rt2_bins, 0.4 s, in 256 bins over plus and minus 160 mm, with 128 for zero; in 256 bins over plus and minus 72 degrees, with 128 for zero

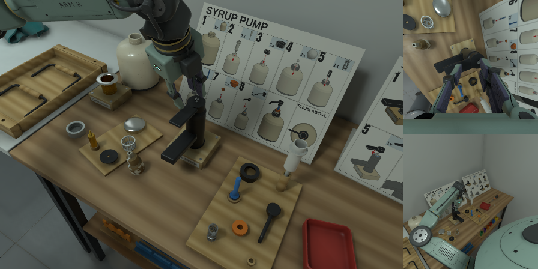R 746 -130 210, 32 4 -95, 94 -15 31, 38. Camera 384 -428 589, 56 39 -73, 62 -78 5

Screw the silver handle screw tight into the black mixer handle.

0 134 130 128 110 140 201 173
